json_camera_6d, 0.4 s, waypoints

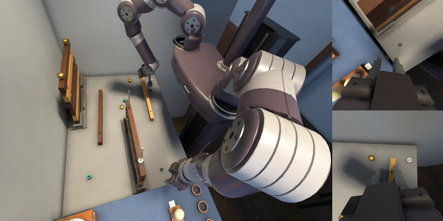R -162 -241 1056, -38 5 92, 87 -33 37, 34. L 19 269 614, -39 48 78, 46 -64 62, 35. Base. Camera 1522, 19 -62 -76
{"right": {"position": [-0.162, -0.241, 1.056], "rotation": [-0.329, -0.941, -0.081, 0.866, -0.335, 0.372], "gripper": 0.034}, "left": {"position": [0.019, 0.269, 0.614], "rotation": [-0.799, -0.601, -0.028, 0.457, -0.637, 0.621], "gripper": 0.035}, "base": [0.000, 0.000, 0.000]}

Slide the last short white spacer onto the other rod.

{"right": {"position": [-0.099, -0.277, 1.152], "rotation": [0.088, -0.995, -0.040, 0.979, 0.079, 0.186], "gripper": 0.034}, "left": {"position": [0.019, 0.269, 0.614], "rotation": [-0.799, -0.601, -0.028, 0.457, -0.637, 0.621], "gripper": 0.035}, "base": [0.000, 0.000, 0.000]}
